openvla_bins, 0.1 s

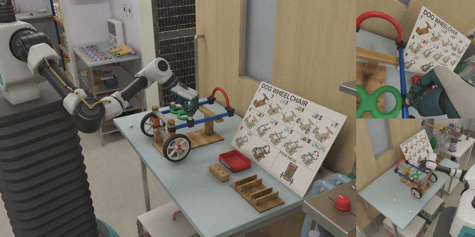R 45 -22 1362, 8 90 43, 99 -5 -10, 0, tips 16 44 123, 25 49 125, 8 47 123, -10 40 63, -21 39 57. Base. Camera 734, -5 -91 -42

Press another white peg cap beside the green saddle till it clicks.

128 130 129 128 128 128 0 127 124 130 129 130 129 128 129 128 128 128 128 128 128 128 128 128 128
